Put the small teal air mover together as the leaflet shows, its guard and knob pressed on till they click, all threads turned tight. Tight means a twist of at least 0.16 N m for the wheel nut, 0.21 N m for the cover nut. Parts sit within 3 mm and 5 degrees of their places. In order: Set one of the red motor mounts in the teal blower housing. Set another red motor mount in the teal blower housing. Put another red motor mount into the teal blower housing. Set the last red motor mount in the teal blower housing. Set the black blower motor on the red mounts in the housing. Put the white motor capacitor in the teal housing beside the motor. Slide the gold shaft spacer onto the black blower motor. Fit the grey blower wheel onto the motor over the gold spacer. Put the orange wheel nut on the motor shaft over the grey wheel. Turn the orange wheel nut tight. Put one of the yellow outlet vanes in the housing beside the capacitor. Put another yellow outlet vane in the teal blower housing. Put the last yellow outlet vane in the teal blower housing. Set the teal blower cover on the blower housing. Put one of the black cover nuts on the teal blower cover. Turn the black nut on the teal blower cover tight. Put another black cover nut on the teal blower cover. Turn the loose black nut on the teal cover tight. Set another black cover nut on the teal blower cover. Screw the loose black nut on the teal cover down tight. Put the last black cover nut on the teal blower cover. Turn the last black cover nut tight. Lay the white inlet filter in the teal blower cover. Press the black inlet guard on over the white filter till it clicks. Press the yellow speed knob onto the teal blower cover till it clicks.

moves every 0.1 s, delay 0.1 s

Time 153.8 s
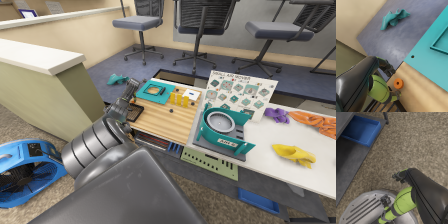C547 R562731200467570564583553485096t515488623i521606624m504606625r487607622l472604602e522622155 L425652431500600500575501434044t515483625i524424626m506424625r490460566l479461560e441597338 E550547

L501511499
L501506499t500494500i500506500m500505500
Lt500495500i500506500m500505500
Lt500495500i500506500m500505500
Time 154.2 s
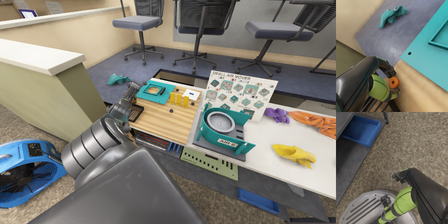C547 R562731200467569564583553485096t515488623i521606624m504606625r487607622l472604602e522622155 L425657431500600500575501434032t515476625i524430626m506429625r490460566l479461560e443597338 E550547

Lt500495500i500506500m500505500
Lt500495500i500506500m500505500
Lt499499500i500502500m501500500
Lt500493498i500503499m500502499r500500499l500500499
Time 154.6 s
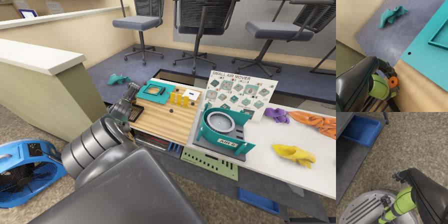C547 R562731200467569564583553485096t515488623i521606624m504606625r487607622l472604602e522622155 L425657431499600500575501434023t516473625i524436626m506434626r490460566l479461560e443597338 E550547

Lt501486496i499505498m500505498r500500497l500500497
Lt502482494i499507497m499508497l501500497
Lt502484495i499508497r500500497
Lt501484495i499509497m500509497r500500497l501499498
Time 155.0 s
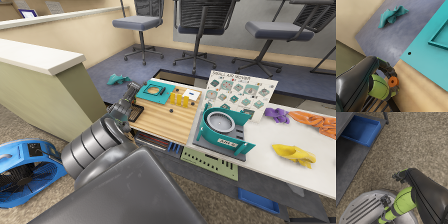C547 R562731200467570564583553485096t515488623i521606624m504606625r487607622l472604602e522622155 L425657431499600500575501434021t515471624i524436626m506433625r491460563l479461557e443597338 E550547

L501493500l501500498
L501483499i498509498r500500497l500500498
L504471497r499500497l500500498
L510462494500502500500e482497494
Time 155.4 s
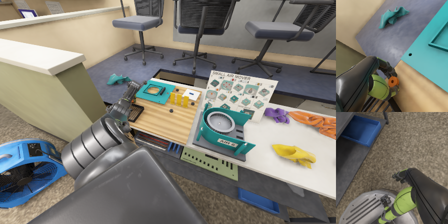C547 R562731200467570564583553485096t515488623i521606624m504606625r487607622l472604602e522622155 L425656431499600500575501434020t516470624i524437625m507434625r491460561l479461555e442597338 E550547

L522465489500507499500r500499497l500499498
L536476483500513499500
L546487479499517500500
L550490478499518500500t502484496r499499499l500499499
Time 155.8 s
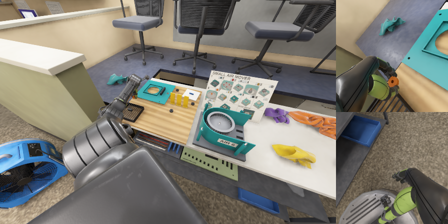C547 R563731200467569564583553485096t515488623i521606624m504606625r487607622l472604602e523622155 L434641427500600501568501427020t515470624i524437626m507434625r490459557l479460552e434598333 E550547

L551492477499518500500
L551492476499519499500
L551492476499519499500r500498499l500499499
L551491477500518499500e500504496
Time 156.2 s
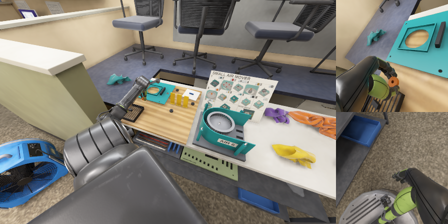C547 R562731200467569564583553485096t515488623i521606624m504606625r487607622l472604602e522622155 L455638418499600501546501411020t516471625i524437626m507434625r490458557l478459552e432603328 E550547

L551492477500518500500e502503499
L551492477500518500500e505503501
L551491477499518499500e508503502
L551491478499518499500e510502504
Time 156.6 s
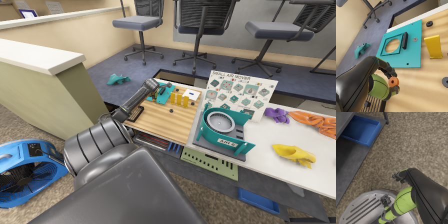C547 R562731200467569564583553485096t515488623i521606624m504606625r487607622l472604602e522622155 L473635409499600501525501403020t516471625i524437626m507434625r490457556l478458551e433605327 E550547

L551491478500518499500
L550491477500518500500
L550491477500518500500
L551491477500518500500
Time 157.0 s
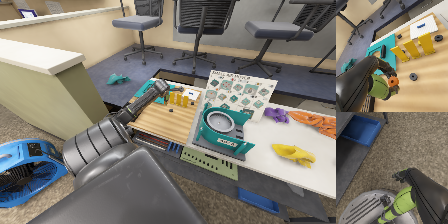C547 R562731200467570564583553485096t515488623i521606624m504606625r487607622l472604602e522622155 L497631399500600501495501400020t516471625i524437626m507434625r490457556l478458551e438606329 E550547

L550491477500517499500
L550490477500517499500
L550491477500518500500
L549491477500518500500
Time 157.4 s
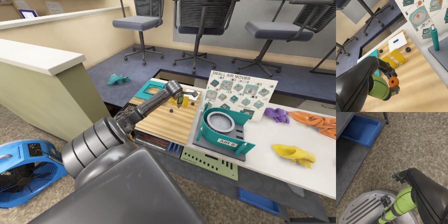C547 R562731200467569564583553485096t515488623i521606624m504606625r487607622l472604602e522622155 L518628389500600501470501405020t516471625i524437626m507434625r490457556l478458551e448607332 E550547

L549491477500518499500
L549491477500518499500
L549491477500518500500
L549491477500517500500
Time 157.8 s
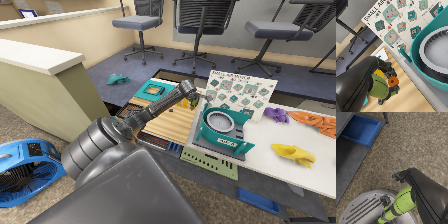C547 R562731200467569564583553485096t515488623i521606624m504606625r487607622l472604602e522622155 L539624379500600501445501416020t516471625i524437626m507434625r490457556l478458551e461607335 E550547

L549491477500517500500
L549491477500518499500
L548492478500518499500
L546495478500518500500
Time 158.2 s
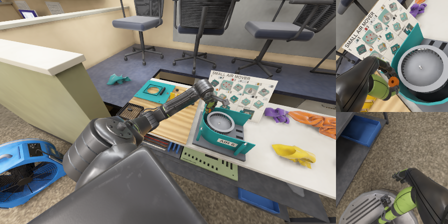C547 R562731200467569564583553485096t515488623i521606624m504606625r487607622l472604602e522622155 L560621370500600501425500433020t516471625i524437626m507434625r490457556l478458551e476606336 E550547

L537507482500514500500
L525523488500509499500
L512531494
L503528498
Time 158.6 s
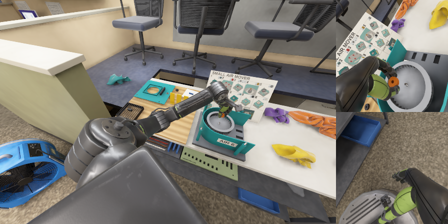C547 R562732200467569564583553485096t515488623i521606624m504606625r487607622l472604602e522622156 L575623363499600500414500449020t516471625i524437626m507434625r490457556l478458551e487605334 E550547

L499518500
L499507500
hold
hold
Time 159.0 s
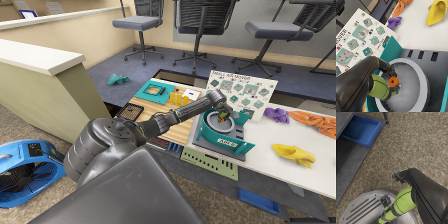C547 R562731200467569564583553485096t515488623i521606624m504606625r487607622l472604602e522622155 L577633362500600500413500451020t516471625i524437626m507434625r490457556l478458551e487607332 E550547

hold
hold
hold
L498499500
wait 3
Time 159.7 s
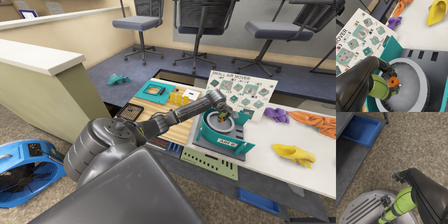C547 R562732200467569564583553485096t515488623i521606624m504606625r487607622l472604602e522622156 L577633362500600500413500451020t516471625i524437626m507434625r490457556l478458551e486607332 E550547

L499500499
L498501498
L498503497
L499504498
L499505499
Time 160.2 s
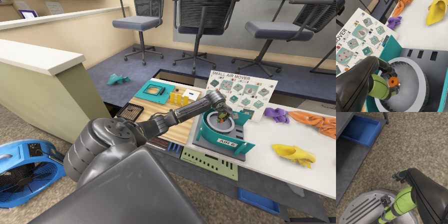C547 R562732200467569564583553485096t515488623i521606624m504606625r487607622l472604602e522622156 L577634362500600500413500451020t516471625i524437626m507434625r490457556l478458551e486608331 E550547

L500505500
L500505500
L500505500
L499505499
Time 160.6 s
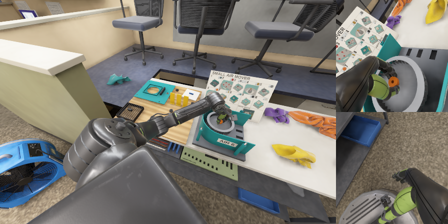C547 R562732200467569564583553485096t515488623i521606624m504606625r487607622l472604602e522622156 L577636362500600500413500451020t516471625i524437626m507434625r490457556l478458551e485609331 E550547

L499503499
L500502500
L500503500
hold
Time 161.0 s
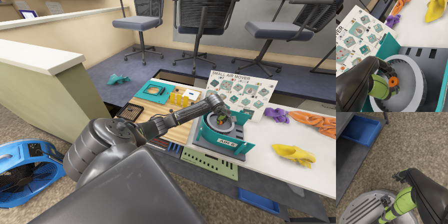C547 R562732200467569564583553485096t515488623i521606624m504606625r487607622l472604602e522622156 L577638361500600500413500451020t516471625i524437626m507434625r490457556l478458551e485609330 E550547

L499501500
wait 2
Lt501488497i499506498m499506498
Lt500497499i500502499m500502499
Lt500501500i500499500m500499500
Lt500503500i500497500m501497500
Lt500505500i500493500m500495500
Lt500506500i500492500m500493500r500501502l500501501
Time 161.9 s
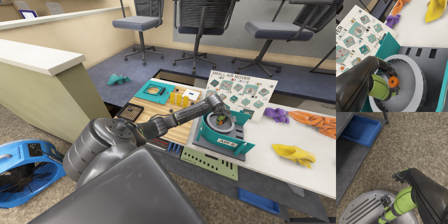C547 R562732200467569564583553485096t515488623i521606624m504606625r487607622l472604602e522622156 L577639362500600500413501451024t516473625i524435626m506433625r490457556l478458551e485609330 E550547

Lt499504500i500494500m500496500r500502506l501502505
Li500498500m499500500r500502504l500502504
L502499499t499500500i500501500m500502500r500502507l501502506
L510497495
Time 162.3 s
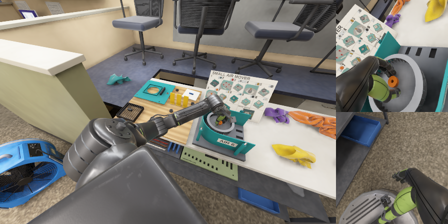C547 R562731200467569564583553485096t515488623i521606624m504606625r487607622l472604602e522622155 L577639362500600500413500451035t515478625i524428626m507427625r490458559l478460554e485610330 E550547

L514496496500499500500r500501505l501501504
L501497513501498500500r500500502
L485499525t500498499
L475499517500498500500
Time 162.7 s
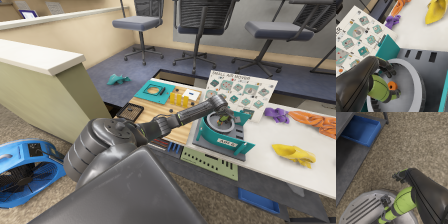C547 R562732200467569564583553485096t515488623i521606624m504606625r487607622l472604602e522622156 L580638362500600500414500450037t516481625i524429626m507429625r490460566l479461559e488609330 E550547

L478500497t498494499
L498500473500499500500t500499500
L518499465500498500500
L525500479i500506499
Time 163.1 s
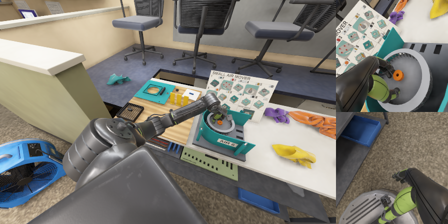C547 R562731200467570564583553485096t515488623i521606624m504606625r487607622l472604602e522622155 L573638362501600501415501447035t515476624i524424626m507429625r490460566l479461559e482610330 E550547

L518499505500499500500m500505499
L500498527
L483499531500498500500
L474500517e478499509
